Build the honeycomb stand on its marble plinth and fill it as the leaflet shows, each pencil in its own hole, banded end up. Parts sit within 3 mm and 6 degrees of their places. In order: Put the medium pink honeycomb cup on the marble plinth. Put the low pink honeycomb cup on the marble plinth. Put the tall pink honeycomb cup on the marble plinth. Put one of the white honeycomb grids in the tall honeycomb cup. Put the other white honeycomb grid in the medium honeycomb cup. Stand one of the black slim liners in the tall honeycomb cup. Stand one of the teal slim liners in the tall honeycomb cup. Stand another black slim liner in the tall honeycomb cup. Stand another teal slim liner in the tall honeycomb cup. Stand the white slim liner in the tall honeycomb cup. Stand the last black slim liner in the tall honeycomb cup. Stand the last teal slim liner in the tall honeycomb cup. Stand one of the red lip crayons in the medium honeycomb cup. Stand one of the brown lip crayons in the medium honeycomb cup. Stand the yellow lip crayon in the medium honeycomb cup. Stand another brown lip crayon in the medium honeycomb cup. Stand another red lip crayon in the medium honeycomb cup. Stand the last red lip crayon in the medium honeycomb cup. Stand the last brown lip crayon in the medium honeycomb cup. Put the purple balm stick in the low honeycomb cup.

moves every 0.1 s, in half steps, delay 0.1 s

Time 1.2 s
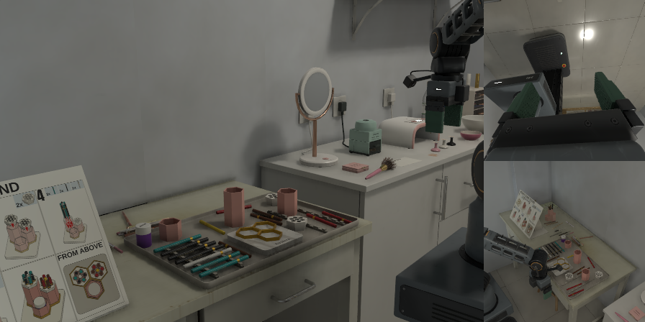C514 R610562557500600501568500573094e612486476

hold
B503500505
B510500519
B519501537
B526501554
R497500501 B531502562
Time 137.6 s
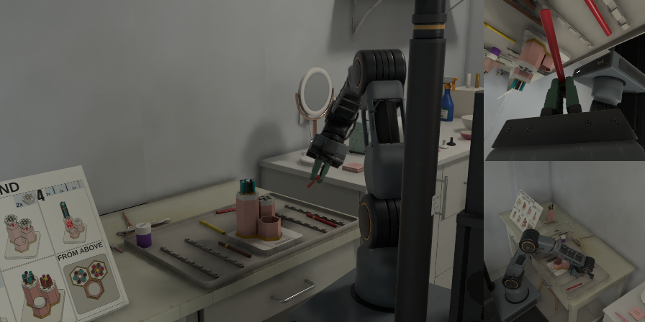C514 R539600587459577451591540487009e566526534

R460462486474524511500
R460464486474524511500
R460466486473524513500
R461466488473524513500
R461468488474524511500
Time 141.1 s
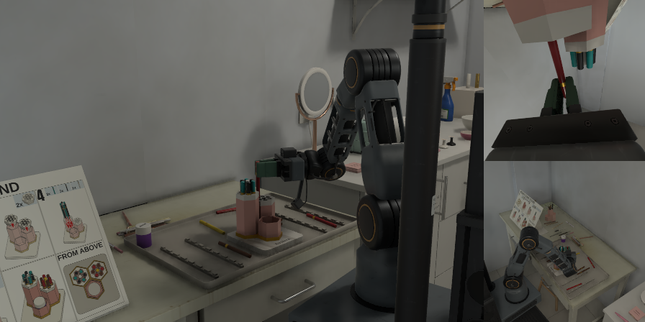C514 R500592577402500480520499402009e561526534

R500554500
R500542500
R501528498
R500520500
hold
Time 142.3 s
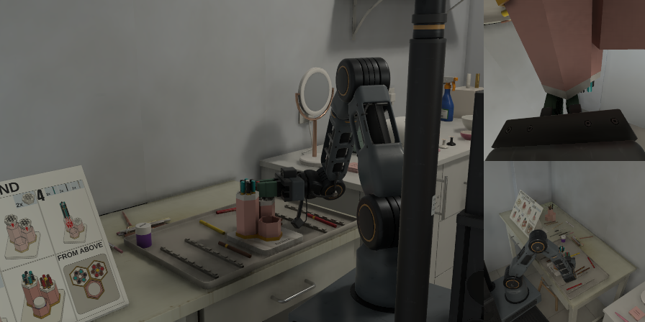C514 R500603577402500480520499402017e559531543

hold
hold
hold
hold
hold
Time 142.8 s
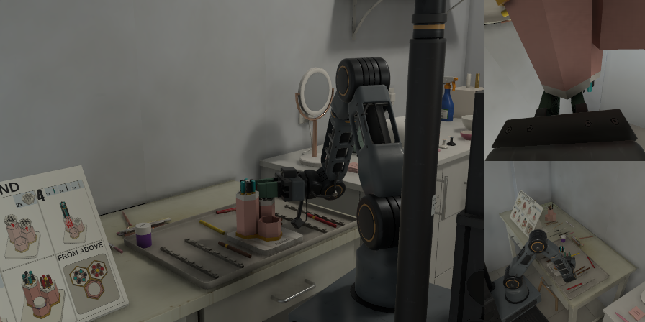C514 R500603577402500480520499402020e559531543

hold
R502500501
R512494504502498501500
R523486508504496500500
R520486509511490497500
R509488509519482494500
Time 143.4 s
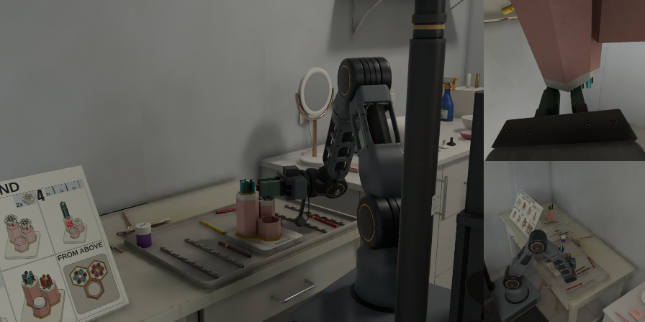C514 R502601577402500479521501402020e561530542

R500492509524476493500
R500496509527476492500
R499498511529474493500
R498498512529474493500
R497500514527474492500
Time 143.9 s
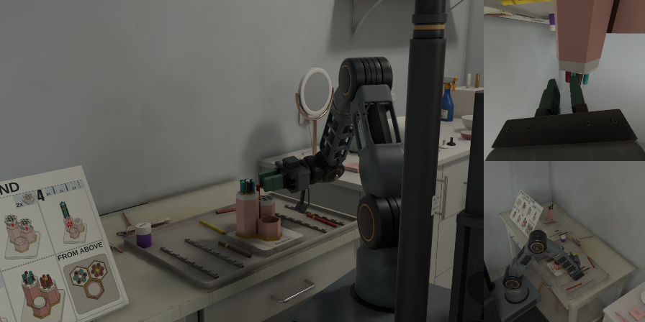C514 R503600580409513461541520411020e560531543

R496502516528474490500
R495502518528474490500
R495504518529476493500
R494506520529476493500
R493508521527474492500
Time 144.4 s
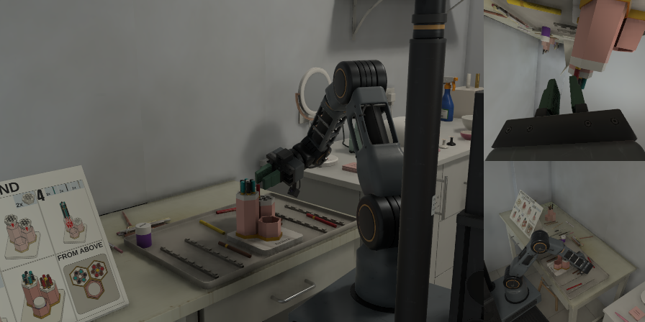C514 R502600584422532447562537431020e558532545

R493508521527474492500
R493510521527474492500
R493510521529474493500
R492512523529476493500
R493512526529476493500
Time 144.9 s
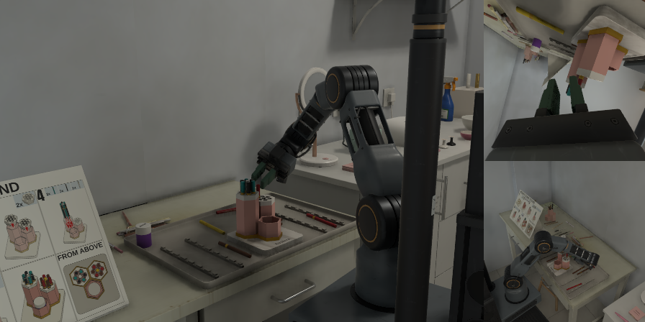C514 R500603591441554441580546462020e553536549

R491514525528474490500
R491516525528474490500
R492516523529474493500
R494516524529474493500
R491516525527476492500
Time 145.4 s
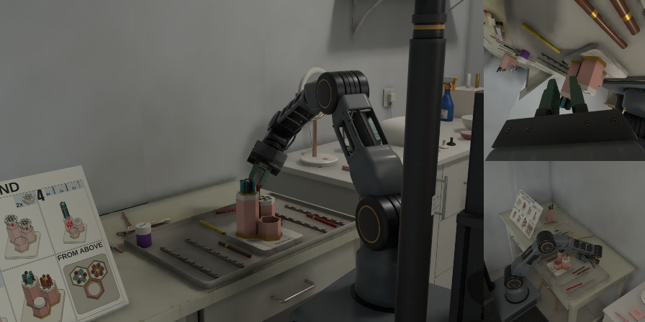C514 R498606597457572445588546491020e549539551

R492518523527476492500
R492520523529474493500
R495520522529474493500
R493522521530474491500
R493522521530474491500
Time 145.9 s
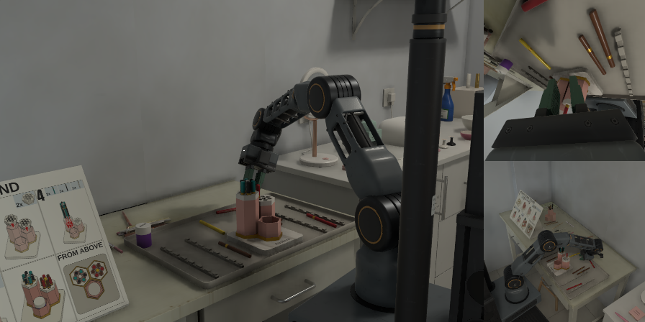C514 R497611603475587457590538524020e545541552

R493522521527476492500
R496522520527476492500
R495524518529474493500
R497524514530474491500
R497526514527476492500
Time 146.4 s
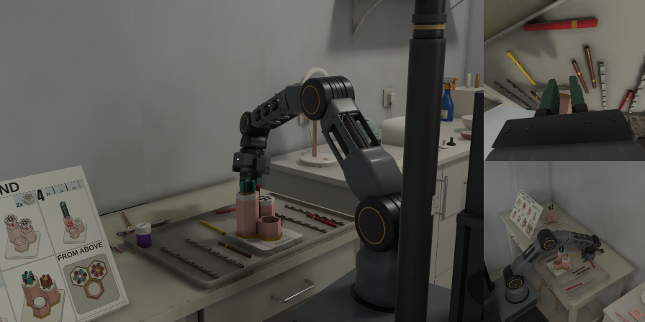C514 R495617608490597478583521552020e541541551

R498528512527476492500
R499530511524478493500
R499532506518484496500
R500534504510492498500
R499522502
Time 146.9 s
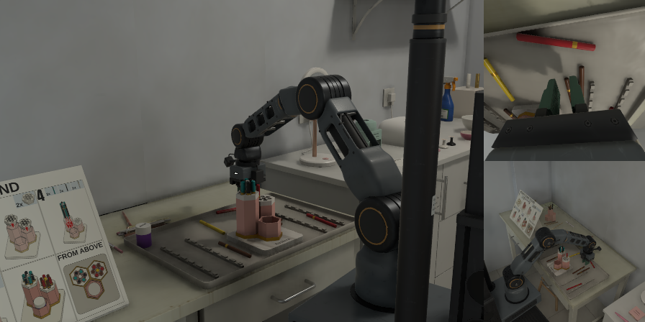C514 R494625611499600499571502570020e539540548

R500508500
hold
hold
R500512500
R500524500501500498500
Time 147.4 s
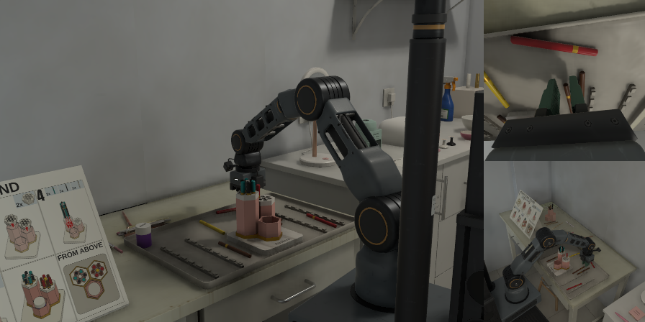C514 R494628612499600500570501571020e538541549

R500528500
R500520500
R500510500
hold
hold
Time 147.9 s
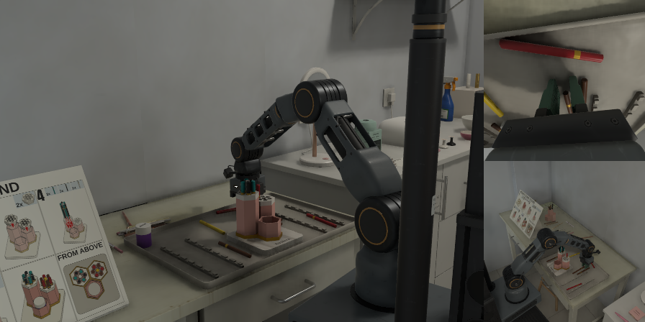C514 R494634612499600501570500571020e537543550

hold
R500500500500500500496
hold
R500500500500500500496
hold
R500500500500500500496
hold
R500500500500500500496
hold
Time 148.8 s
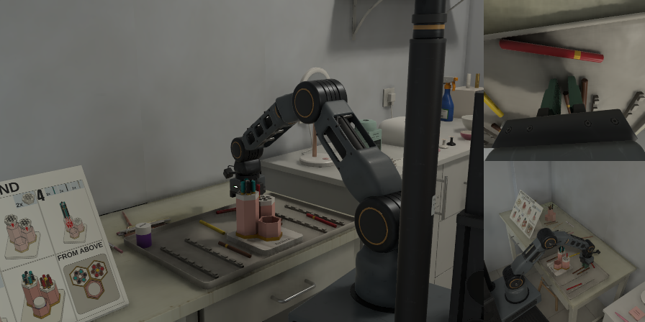C514 R494634612500600501570500571015e537543550

R500500500500500500497
hold
R500500500500500500497
hold
R501490498499500502500
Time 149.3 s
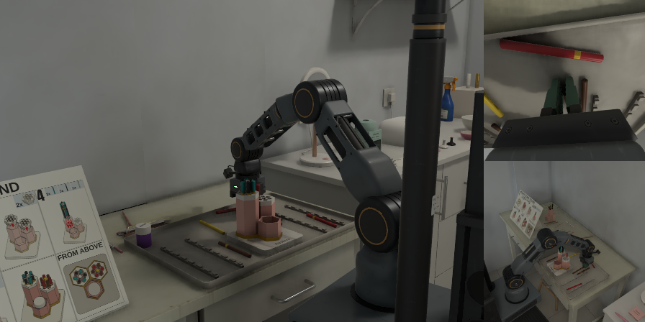C514 R494634612500600501570500571009e537543550

R501472498501498503500
R497458496502494508500
R496454491506490519500
R496452486508488527500
R498448483508486532500
